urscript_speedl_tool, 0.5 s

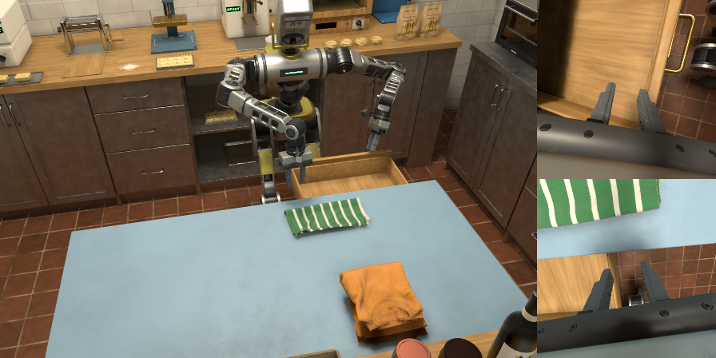R 72 1039 1303, 1 99 -11, -95 -2 -31, 40. L 404 1100 1597, -29 87 -41, -16 38 91, 32. Base. Camera 1932, -2 62 79, 100 2 0

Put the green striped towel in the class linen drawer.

speedl(in_tool([0.009, 0.007, 0.001, -0.01, 0.03, -0.34]), a=5) # right
rq_move(162) # right
speedl(in_tool([0.030, -0.101, 0.038, -0.04, -0.18, -0.02]), a=5) # left
rq_move(169) # left
set_base([0.000, 0.000, 0.000])
